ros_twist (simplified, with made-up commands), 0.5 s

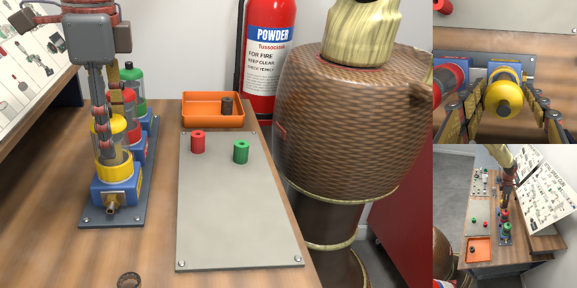R 613 218 987, 0 0 -100, 9 100 1, 60. Camera 580 672 1242, -25 -81 -53, -96 27 3

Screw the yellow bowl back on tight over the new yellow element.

twist: {linear: {x: 0.000, y: 0.000, z: 0.000}, angular: {x: 0.00, y: 0.00, z: 0.01}}
gripper: {position: 0.041}
